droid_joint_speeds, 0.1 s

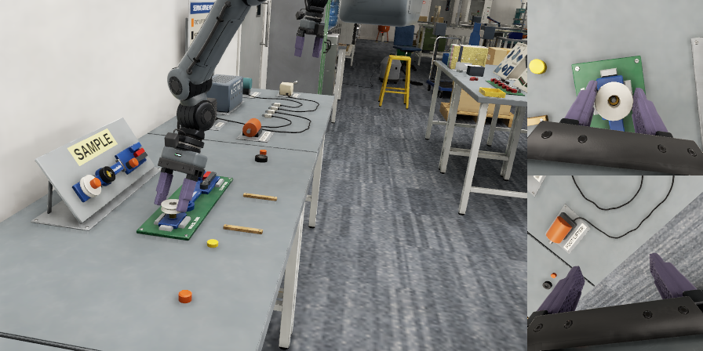R joints -16 107 1 130 -63 1 -24, 339 -409 307, 8 3 -100, -38 -92 -6, 94. L joints 64 75 -118 95 -43 -35 14, 296 588 56, 4 43 -90, 100 -9 0, 51. Torso joints 567. Base. Camera -288 1481 508, 36 -87 -33, -92 -40 6

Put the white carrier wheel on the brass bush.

[-0.01, 0.00, 0.00, 0.00, 0.00, 0.00, 0.00, 0.00, -0.04, -0.05, -0.01, -0.06, 0.05, 0.01, 0.00, 0.56, 0.000, 0.000, 0.000, 0.00]
